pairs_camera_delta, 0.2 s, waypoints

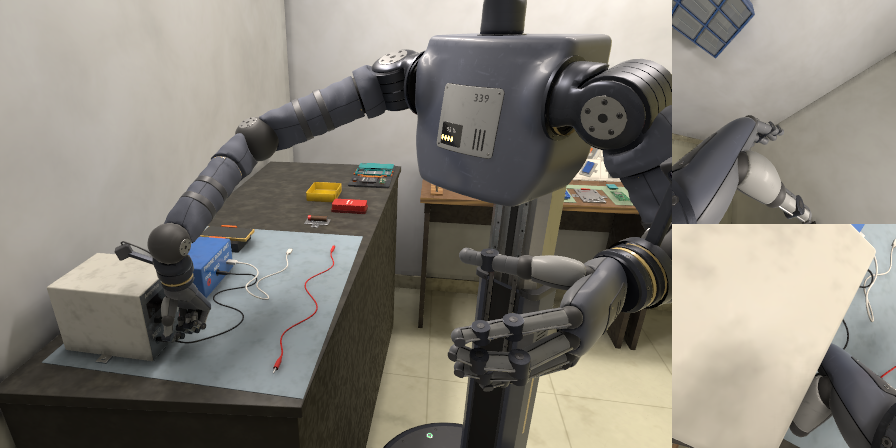R -319 237 921, -14 99 -9, 18 12 98, 0, tips 17 39 106, 19 54 107, 7 44 67, -10 41 60, -21 41 54. L 119 63 415, -96 -5 29, 27 -53 81, 96, tips 15 12 123, 21 -106 124, 4 -106 125, -13 -107 122, -28 -104 102. Base. Camera 603, -2 -92 -39

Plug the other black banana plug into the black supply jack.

R: position x=+0 y=+0 z=+0 rotation rx=+0.0 ry=+0.0 rz=-0.1 grip=+8 thumb thumb_x=+0 thumb_y=-9 thumb_z=+2 index index_x=-2 index_y=+10 index_z=+0 middle middle_x=+0 middle_y=+0 middle_z=+6 ring ring_x=+0 ring_y=-1 ring_z=+6 little little_x=+0 little_y=+0 little_z=+2 | L: position x=+0 y=+0 z=+0 | base forward=+0 left=+0 turn_left=+0.0
